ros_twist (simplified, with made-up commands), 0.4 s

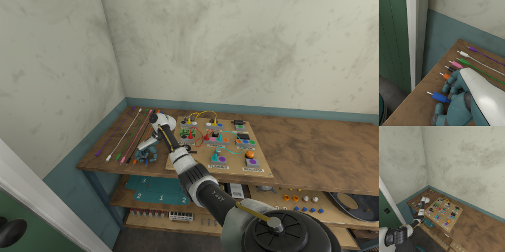R 564 -223 -16, -30 21 -93, 58 82 0, 13, tips 18 27 106, 18 66 107, 6 44 75, -10 40 66, -21 39 60. Base. Head -41 34. Camera 90 -61 561, 59 -54 -60, -65 -76 4

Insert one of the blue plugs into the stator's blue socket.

twist: {linear: {x: 0.000, y: 0.000, z: 0.000}, angular: {x: 0.00, y: 0.00, z: 0.00}}
gripper: {position: 0.004}
thumb: {thumb_x: 0.000, thumb_y: 0.007, thumb_z: -0.001}
index: {index_x: 0.001, index_y: -0.012, index_z: 0.002}
middle: {middle_x: 0.000, middle_y: 0.000, middle_z: 0.000}
ring: {ring_x: 0.000, ring_y: 0.000, ring_z: 0.000}
little: {little_x: 0.000, little_y: 0.000, little_z: 0.000}
cmd_vel: {linear: {x: 0.000, y: 0.000}, angular: {z: 0.000}}
head: {pan: 0.00, tilt: 0.00}
